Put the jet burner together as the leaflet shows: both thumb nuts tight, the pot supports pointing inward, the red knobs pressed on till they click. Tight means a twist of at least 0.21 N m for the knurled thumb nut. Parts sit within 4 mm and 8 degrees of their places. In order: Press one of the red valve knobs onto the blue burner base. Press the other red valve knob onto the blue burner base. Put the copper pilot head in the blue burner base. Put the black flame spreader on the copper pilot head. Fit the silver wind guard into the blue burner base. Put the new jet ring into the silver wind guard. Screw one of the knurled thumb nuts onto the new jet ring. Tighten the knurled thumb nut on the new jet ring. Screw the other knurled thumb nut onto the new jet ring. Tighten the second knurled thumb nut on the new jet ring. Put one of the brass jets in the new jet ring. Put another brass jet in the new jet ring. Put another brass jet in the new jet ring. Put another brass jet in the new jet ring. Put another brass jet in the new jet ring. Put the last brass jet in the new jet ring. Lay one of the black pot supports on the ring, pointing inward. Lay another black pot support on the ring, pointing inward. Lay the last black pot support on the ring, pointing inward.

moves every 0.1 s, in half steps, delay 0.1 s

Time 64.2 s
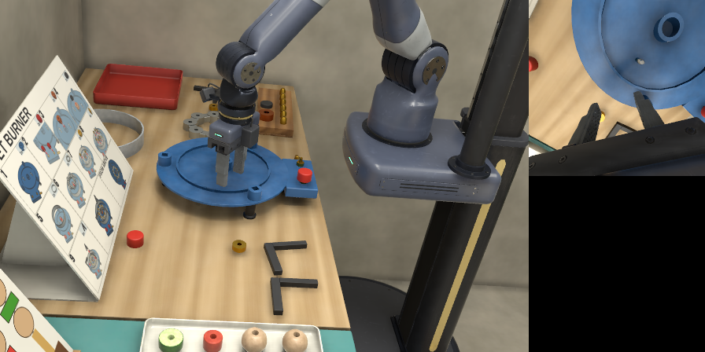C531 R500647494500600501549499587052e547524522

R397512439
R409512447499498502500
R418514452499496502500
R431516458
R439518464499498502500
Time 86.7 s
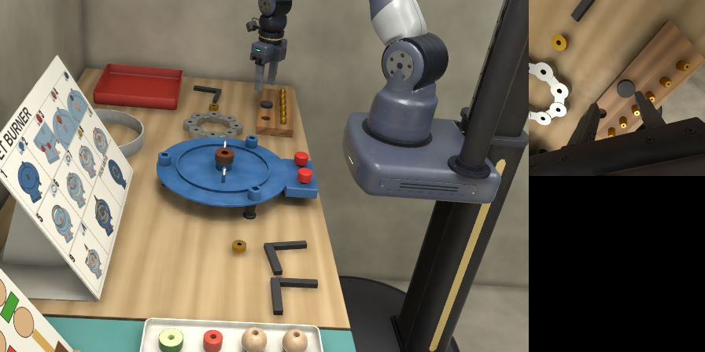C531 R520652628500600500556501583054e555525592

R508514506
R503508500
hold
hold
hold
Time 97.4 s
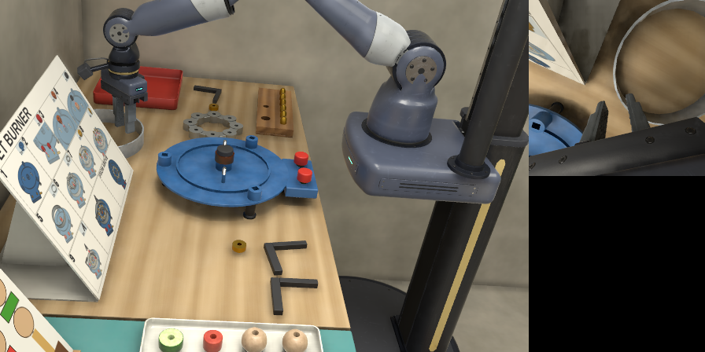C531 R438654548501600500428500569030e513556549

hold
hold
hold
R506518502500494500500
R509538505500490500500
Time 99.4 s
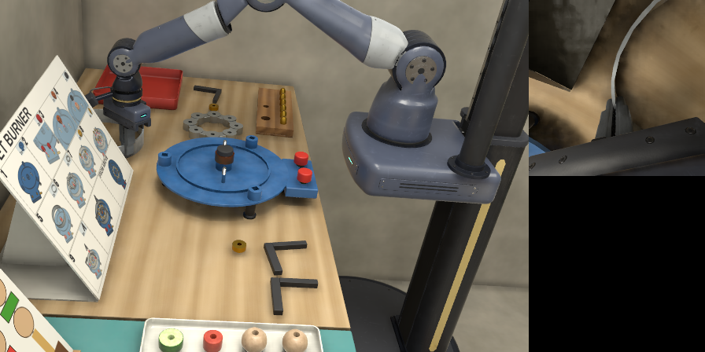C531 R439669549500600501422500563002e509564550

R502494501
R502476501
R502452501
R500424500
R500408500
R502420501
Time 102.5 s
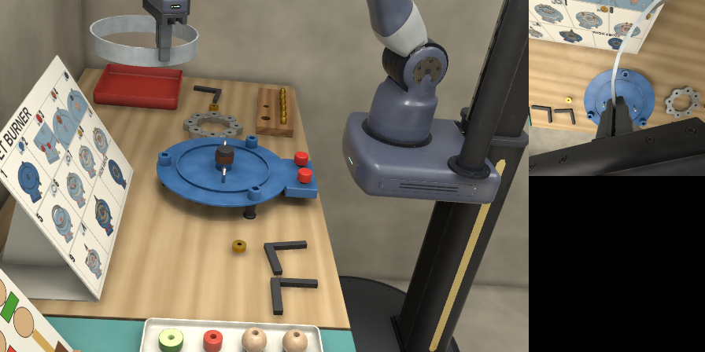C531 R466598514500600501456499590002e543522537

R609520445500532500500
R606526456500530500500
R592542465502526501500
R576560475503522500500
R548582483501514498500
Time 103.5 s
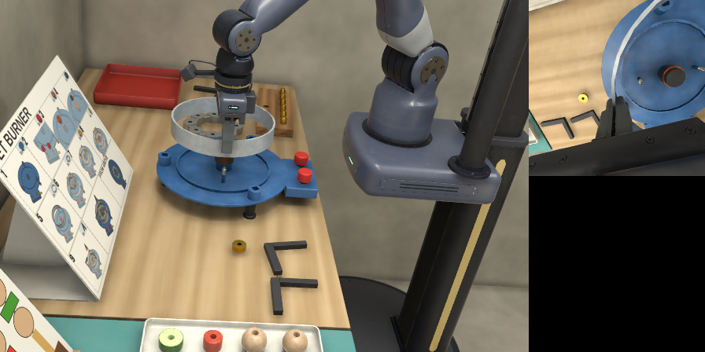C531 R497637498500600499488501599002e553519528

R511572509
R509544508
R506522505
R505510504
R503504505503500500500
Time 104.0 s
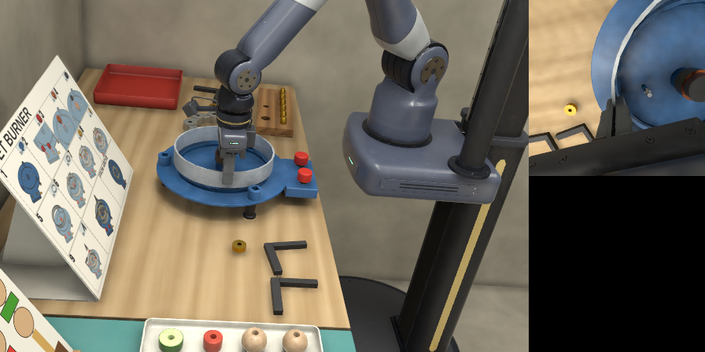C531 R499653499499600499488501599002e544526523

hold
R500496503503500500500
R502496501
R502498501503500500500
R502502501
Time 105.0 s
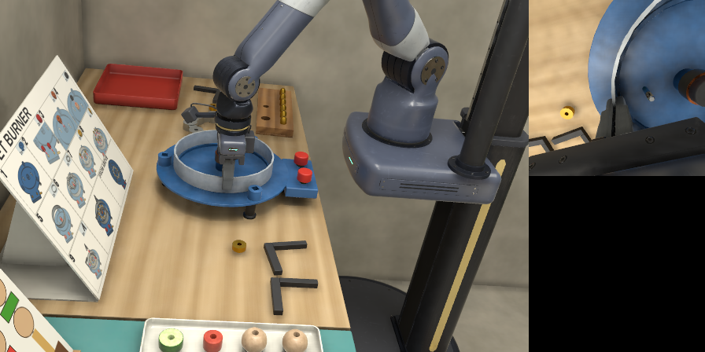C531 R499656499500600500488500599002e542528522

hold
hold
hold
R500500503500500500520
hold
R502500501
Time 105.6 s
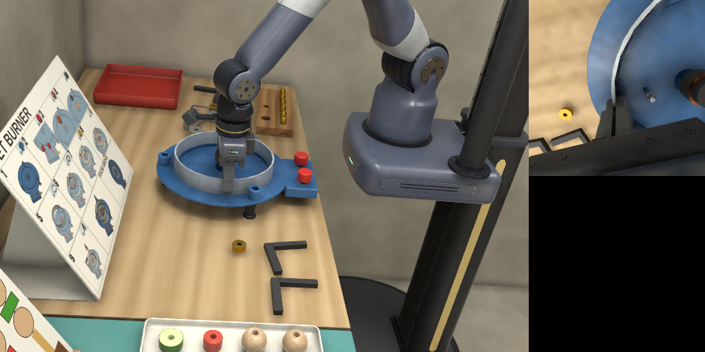C531 R499657499500600500488500599007e541529522

hold
hold
hold
R500488503
R499466502
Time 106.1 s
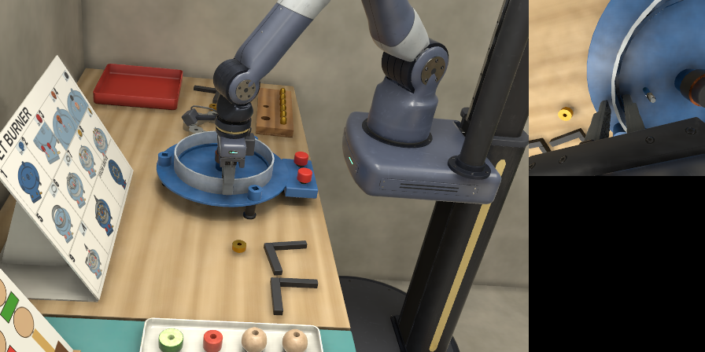C531 R499657499500600501488499599022e541529522

R495448509500502500500
R487440525500504500500
R474446546500508500524
R466464562500512500500
R463482571500512500500
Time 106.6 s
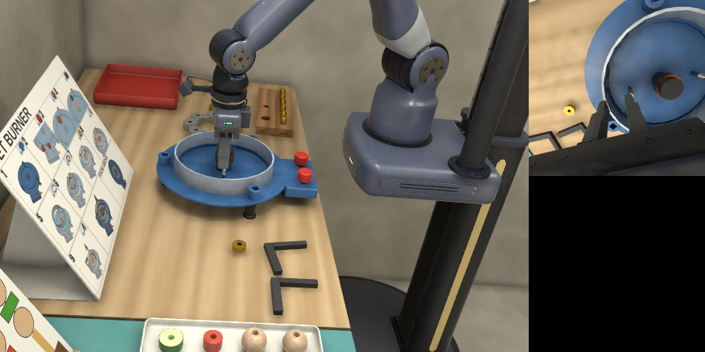C531 R495644506500600501493499600031e546523528

R463490578500512500500
R464494582500514500500
R467498585500514500500
R469498599500516500500
R471498609502518501500
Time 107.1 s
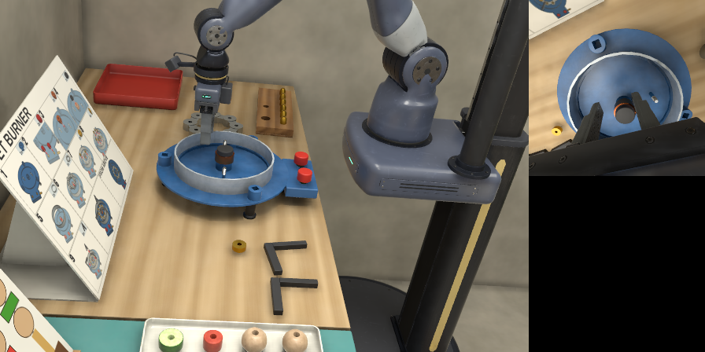C531 R485642528500600500506500600046e543522539

R477498617502518501500
R482500621502518501500
R489502619500518500500
R494504613500516500500
R501514608502516501500
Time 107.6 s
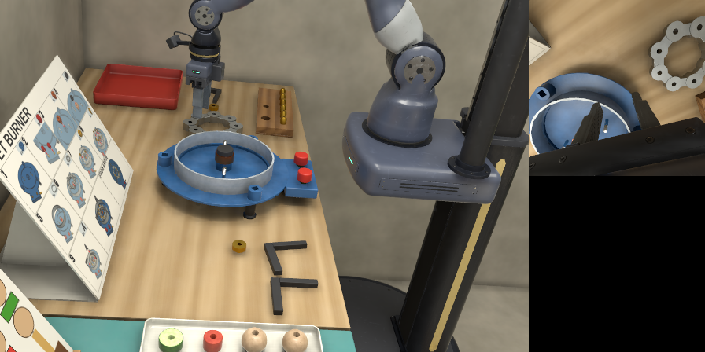C531 R480642559500600499523500597046e540524553

R504528603502516501500
R508546590503512500500
R507562563503508500500
R509564536500506500500
R506550515
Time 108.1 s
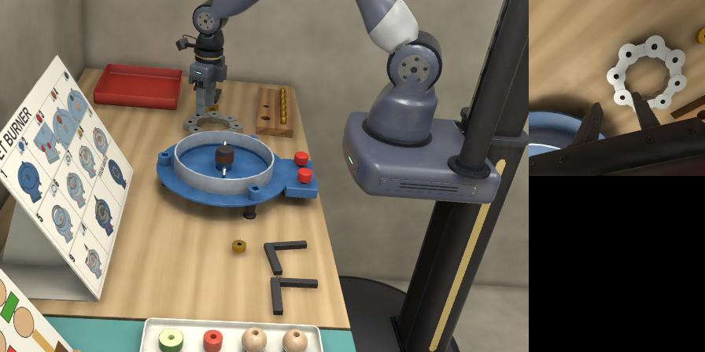C531 R482654582501600500533500594046e535529567

R503530503
R503518500
R503508500
hold
hold
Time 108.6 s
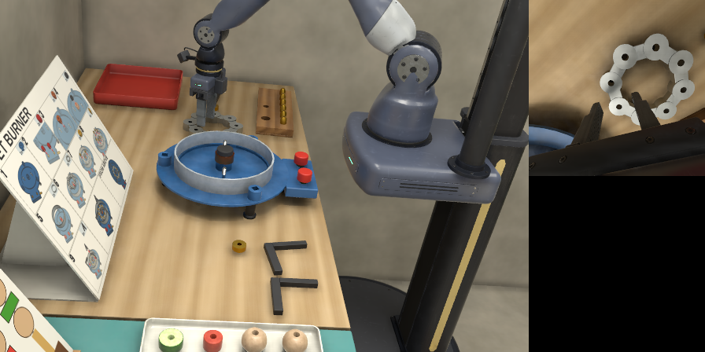C531 R482661583500600500534500594046e531534569

hold
hold
hold
R501498498
R503498497
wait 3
R500514500
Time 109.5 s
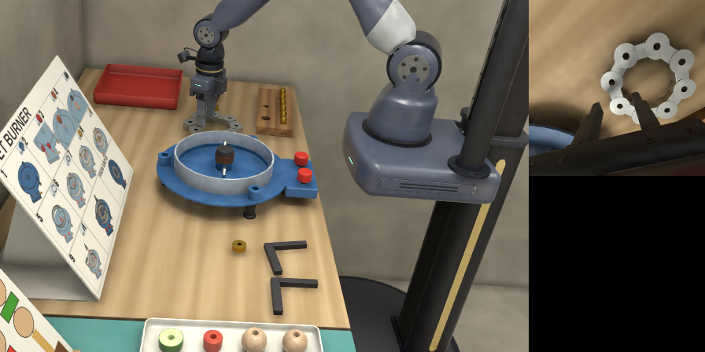C531 R482660583500600500534500594046e531534569

R500530500
R500538500
R501540498
R501532498502500501500
R500522500
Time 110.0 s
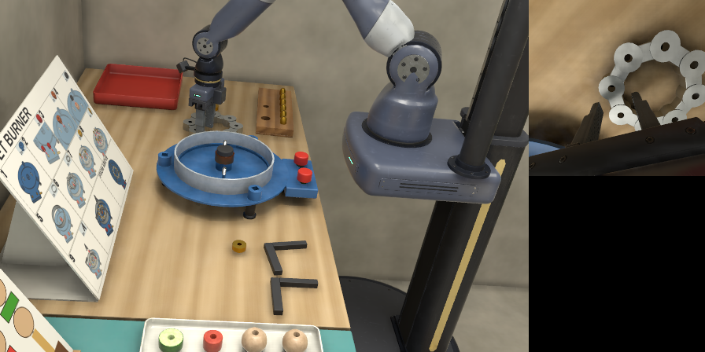C531 R482668582500600500534500594046e526539570

R502512501
R502508501
hold
hold
R501498498500500500460
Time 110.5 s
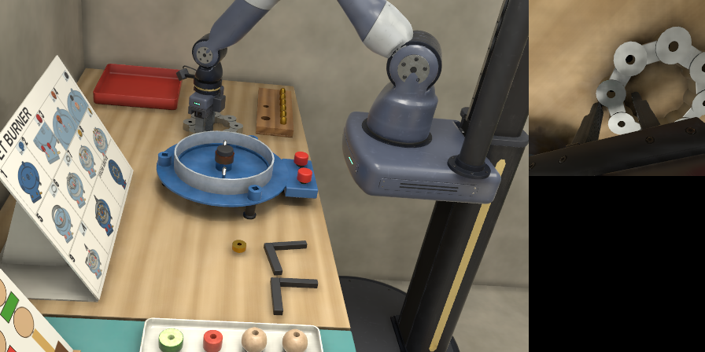C531 R482672582500600501534499594046e524541570

R501498498500500500460
R502498501500500500460
R502498501500500500465
hold
hold
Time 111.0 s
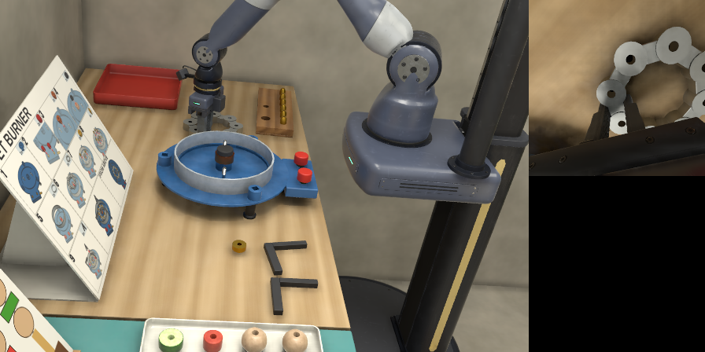C531 R482672582500600501534499594022e524541570

R503496500
R503484500
R500468500
R502450501
R502438501
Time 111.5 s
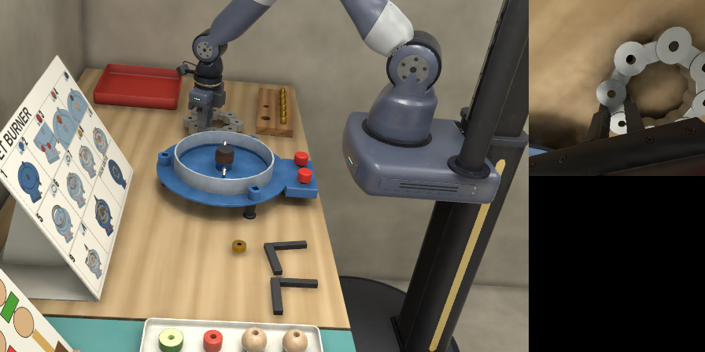C531 R482668582500600500534500594022e526539570

R502444501
R503460500
R503480500
hold
hold
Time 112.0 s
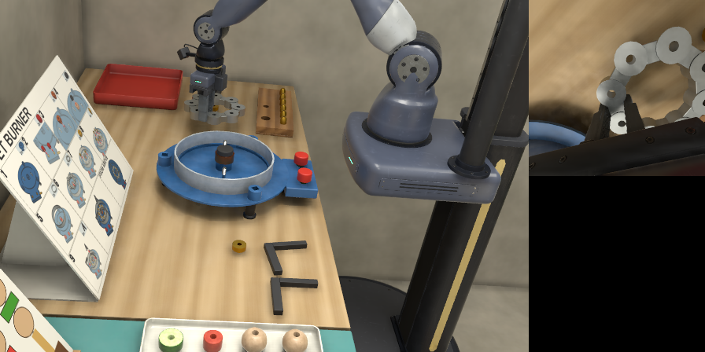C531 R482658582500600500534500594022e532533568

R500474494
R498450480
R494436451
R493438421
R496448400
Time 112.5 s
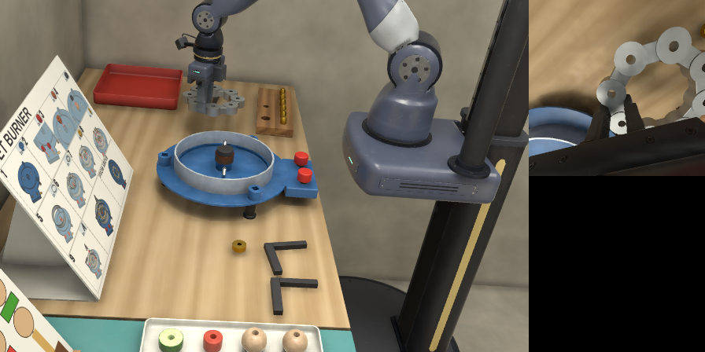C531 R481650577500600500534500594022e536528564

R501462391
R507472386
R513478383
R518480382
R525482390
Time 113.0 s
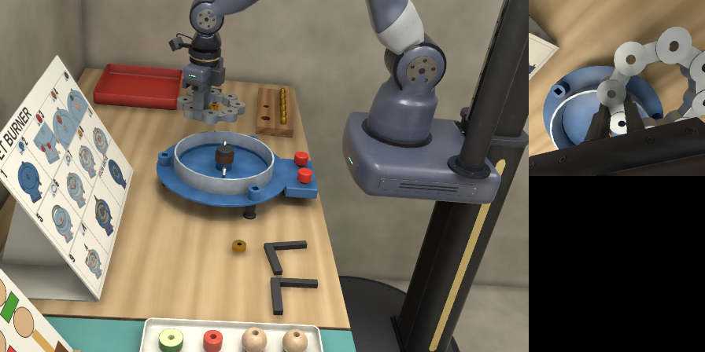C531 R481640544500600501534500594022e541523549

R531488395
R532496404
R534512411
R535526422501500498500
R526534451
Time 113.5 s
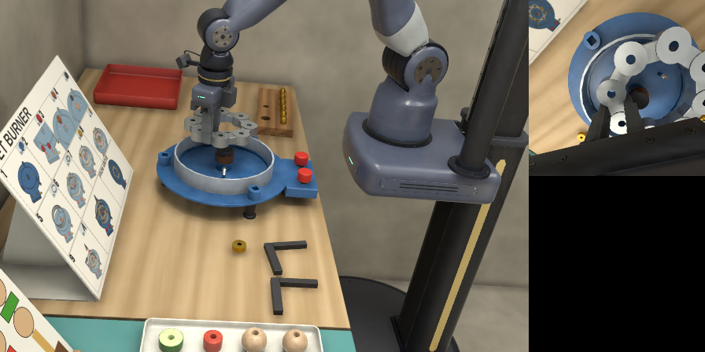C531 R489641517500600500534500594022e545521536

R514532478
R507524495
R503512503
R502502504
hold
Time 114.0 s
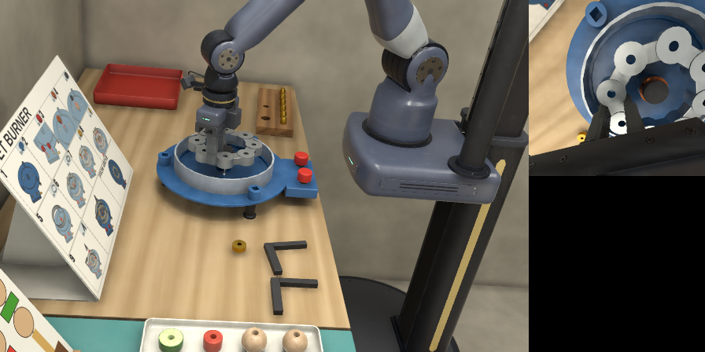C531 R491648512500600500534500594022e542525531

hold
hold
hold
R502496504
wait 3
R503500503
R503504503
R502510501
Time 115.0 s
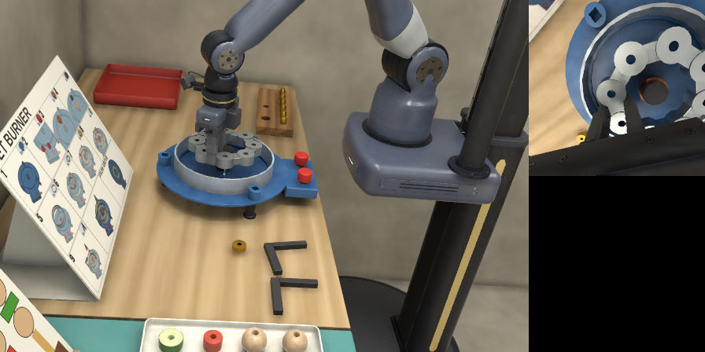C531 R491648512500600500534500594022e542525531

R502516501
R502518501
R503516503
R502512504503500500500
R502508504
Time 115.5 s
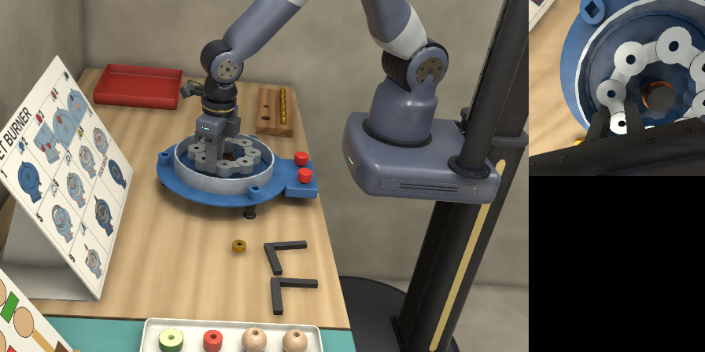C531 R491653512500600500534500594022e539527530

R502504501
hold
hold
hold
R503504503
R503512503
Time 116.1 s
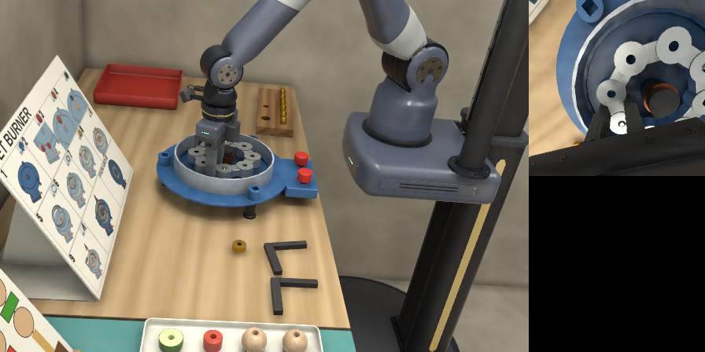C531 R491655512500600501534499594022e538528529

R502516501
R500512503
hold
hold
R502498501
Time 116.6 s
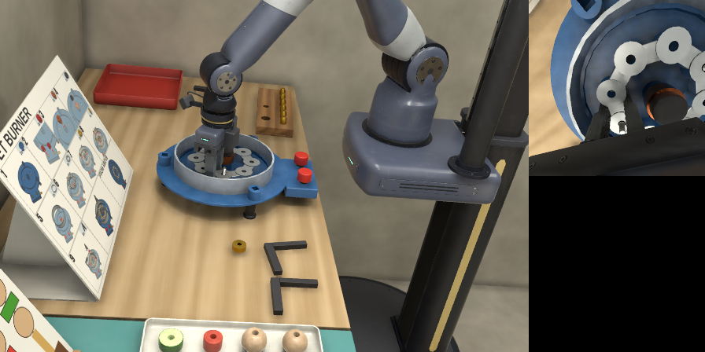C531 R491659513500600501534499594022e536530529

hold
R502500501500500500516
hold
hold
hold
R502494501
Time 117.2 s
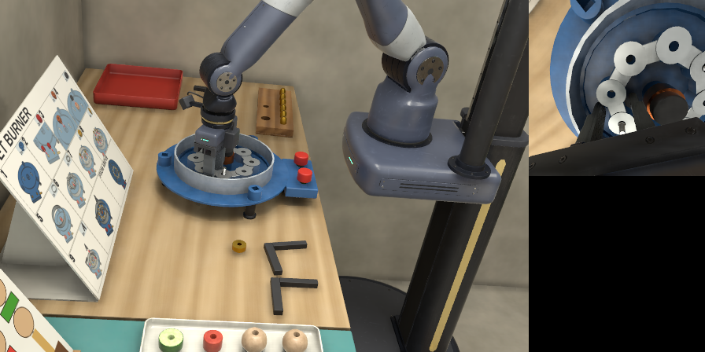C531 R491659513500600501534499594038e536531529

R502474501
R500450500500498500500
R503438497500492500500
R504440493500482500508
R506458484500468500500
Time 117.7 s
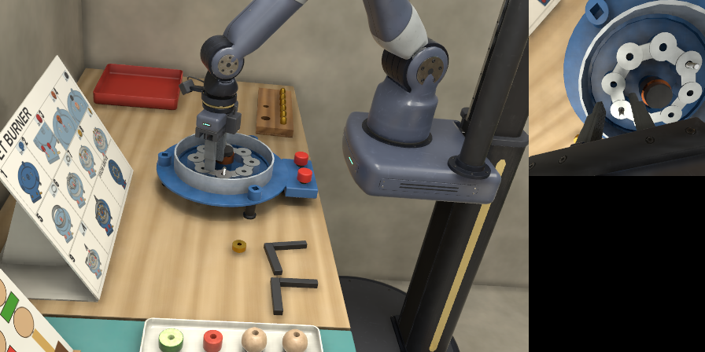C531 R491649512500600501530499595038e541526530

R507480477500456500500
R507494477498450499500
R507496477498448499500
R508496475500450500500
R508498475500450500500
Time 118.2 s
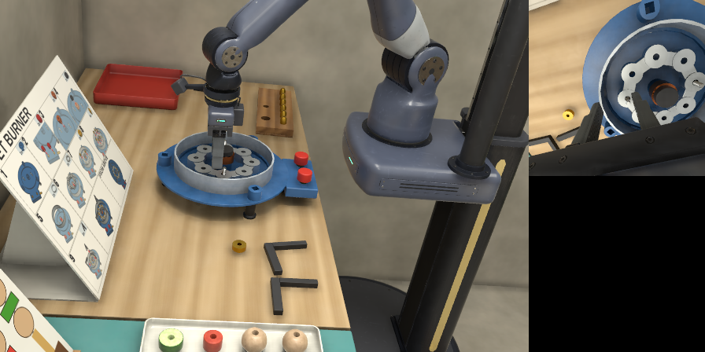C531 R493645506500600501488499599046e545524529

R508500475500450500500
R509500474500448500500
R513500469500438500500
R514500462498424499500
R516500456498410499500
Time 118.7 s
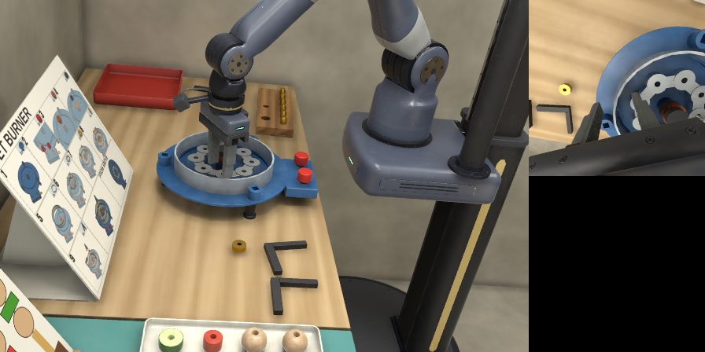C531 R495645497500600501439499579046e546524525

R520500451499402502500
R523500451499400502500
R523500451500400500500
R523500454500402500500
R525502455498404499500
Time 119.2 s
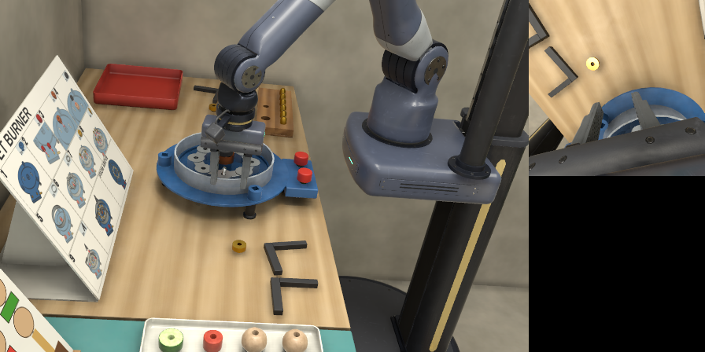C531 R500645484500600501400500500046e548525518

R525510458498408499500
R524520460500412500500
R522538461500420500500
R521554466500428500500
R515554482498452499500
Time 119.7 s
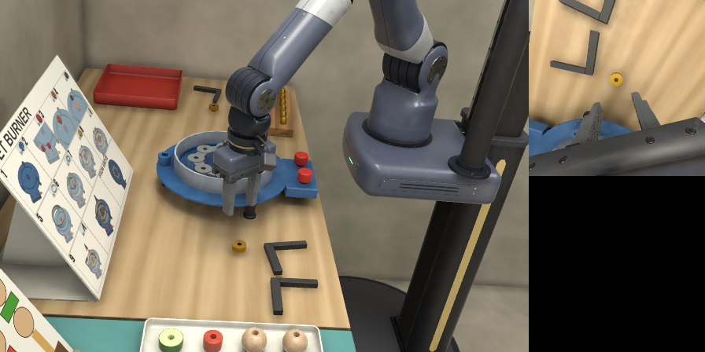C531 R506652472500600501432501427046e549529510

R508544494497478500500
R504528501
R503514503
hold
hold
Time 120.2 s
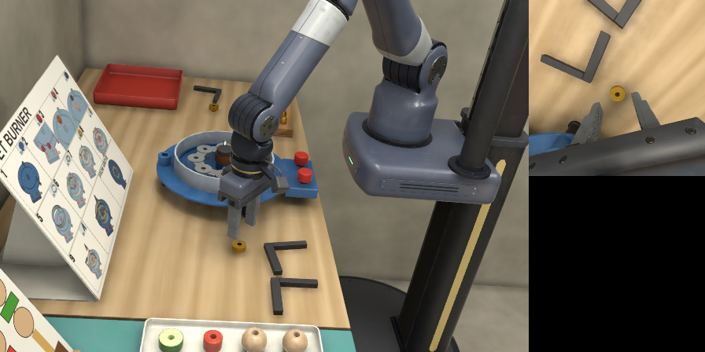C531 R507661470500600500445500417046e546535505

hold
R502522501
R499542502
R499546502
R500538503
R502526501
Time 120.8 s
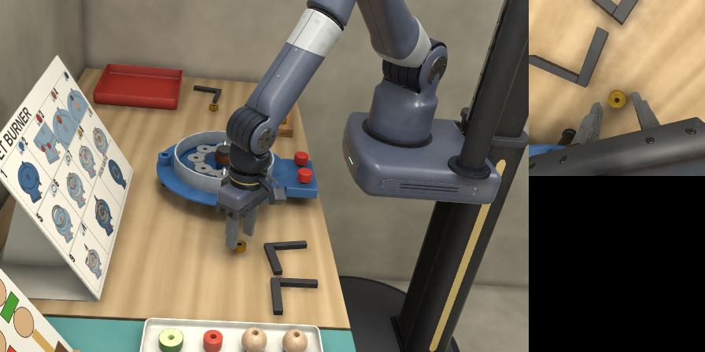C531 R507668470500600500444500417046e543539503

R502514501
R502504501
hold
hold
R502498501500500500460
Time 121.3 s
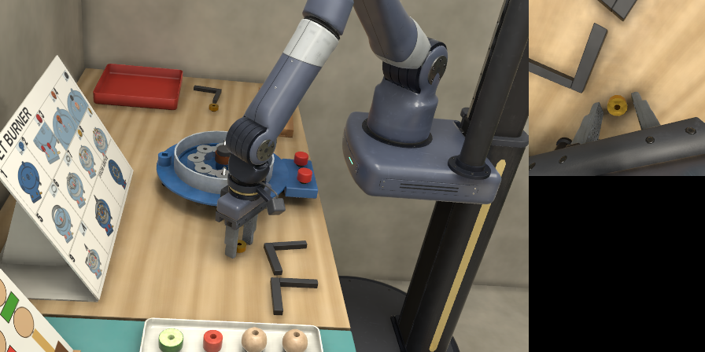C531 R507672470500600500444500417046e541542501

R502498501500500500460
R502498501500500500460
R500498503500500500466
hold
hold
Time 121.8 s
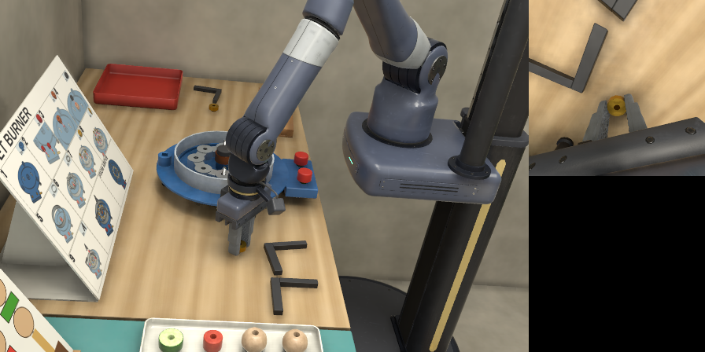C531 R507672470500600500444500417025e541542501

R500488500
R502466501
R502452501
R502450501
R502464501
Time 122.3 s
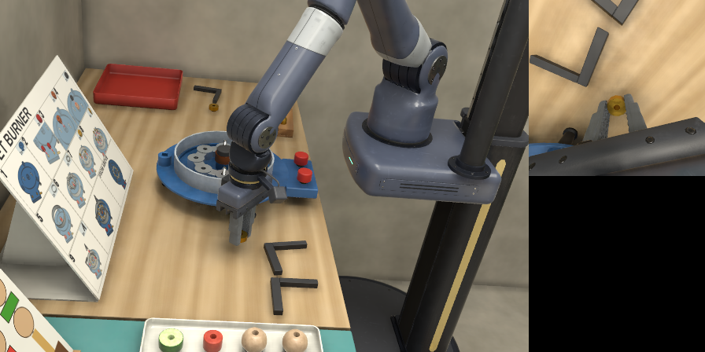C531 R507665470500600500444500417025e543538503

R502480501
hold
hold
hold
R499480507500498500500
R494458513500492500500
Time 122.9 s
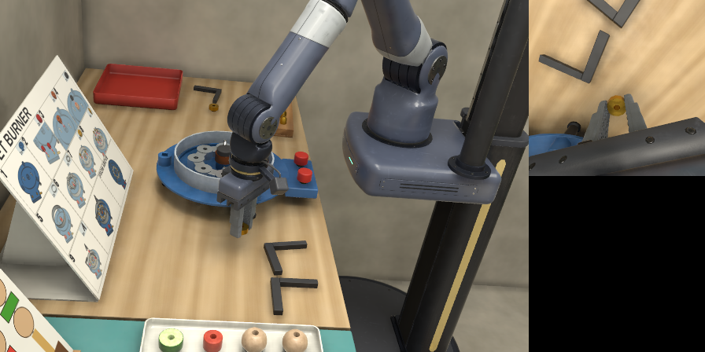C531 R507661470500600500444500417025e545535505

R484444534500480500500
R476444556500470500500
R474454575500460500500
R473466582500456500500
R475476579500458500500
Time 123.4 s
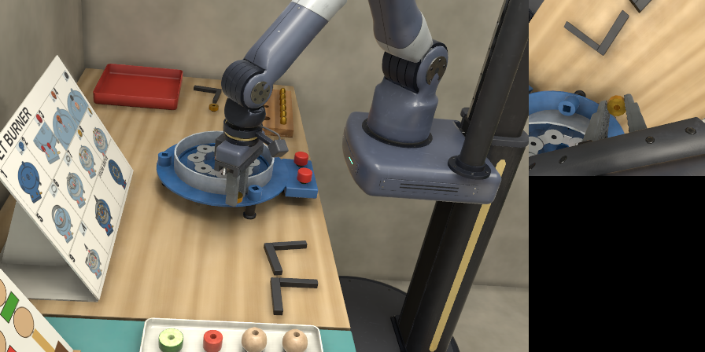C531 R503649481500600500464500407025e548527515

R482484571502462501500
R486488566502464501500
R490492565500466500500
R492496562500466500500
R493502557502468501500
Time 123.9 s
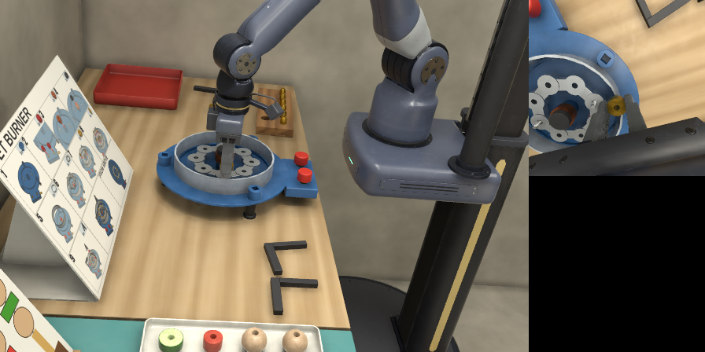C531 R498645501500600500499500400025e547522526

R497510544502476501500
R498514527500486500500
R501512514500494500500
R502508504
R502504501
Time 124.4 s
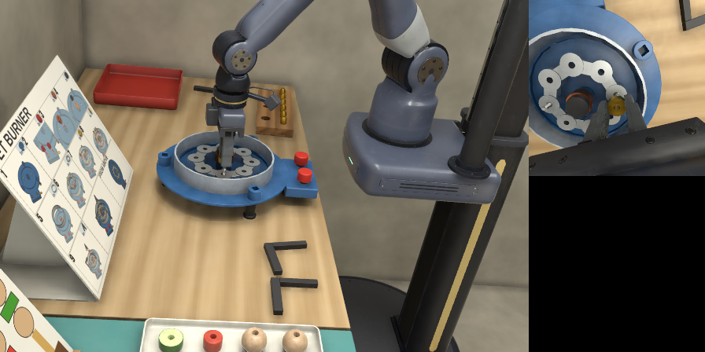C531 R497647510500600500518500402025e546522530

hold
hold
R502504501
R502508501
R502514501
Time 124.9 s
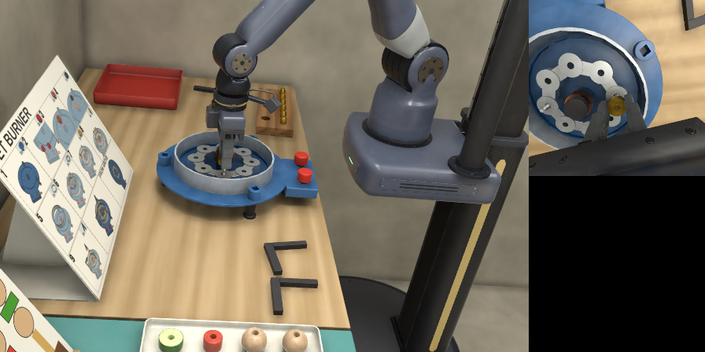C531 R497648510500600500518501402025e545523530

R502518501
R502516501
R502514501
hold
hold
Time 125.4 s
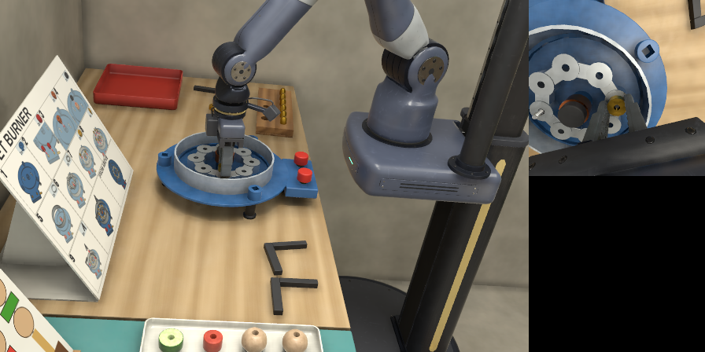C531 R497653510500600501518501402025e542525529

R502502501500542500500
R502502501500586500500
R502504501500604500500
R502504501500606500500
R502502501500606500500
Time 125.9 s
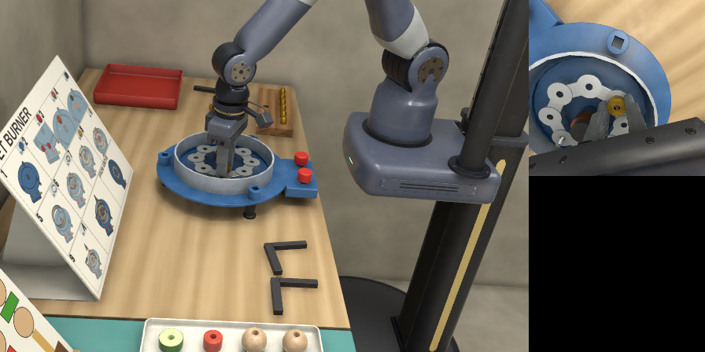C531 R497653510500600501460500408025e542525529

R502502501500606500500
R502502501500606500500
R502502501500608500500
R502502501500606500500
R502502501500608500500
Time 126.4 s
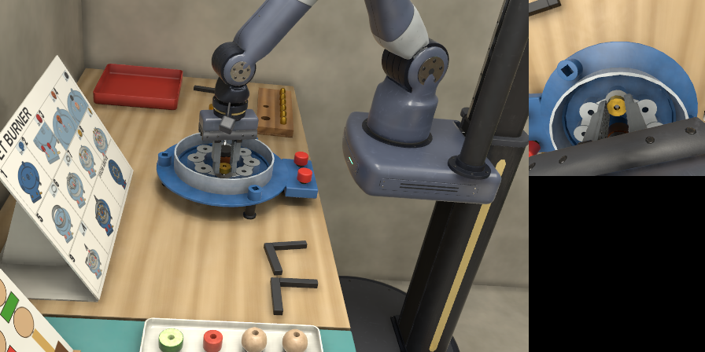C531 R497653510500600500401500483025e542525529

R502502501500606500500
R502502501500606500500
R502502501500606500500
R502502501500606500500
R502502501500606500500
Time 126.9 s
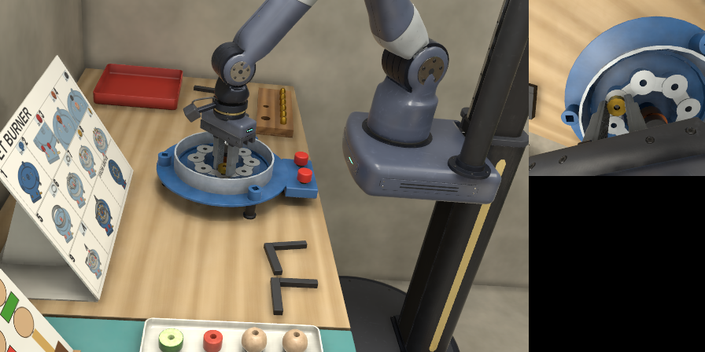C531 R497653510500600500431500572025e542525529

R502502501500606500500
R502502501500606500500
R502502501500606500500
R502502501500608500500
R502502501500606500500
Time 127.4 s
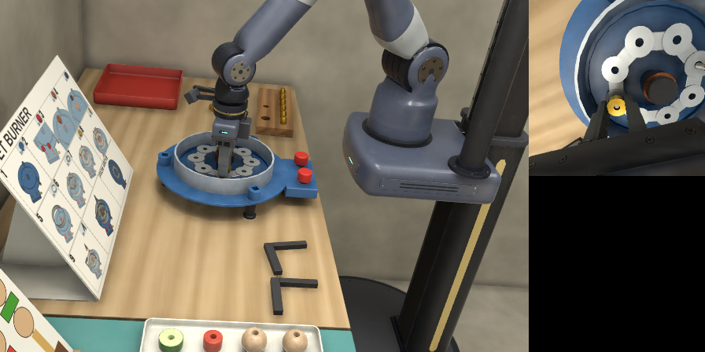C531 R497653510500600500521500598025e542525529

R502502501500606500500
R502502501500606500500
R502502501500606500500
R502502501500606500500
R502502501500606500500
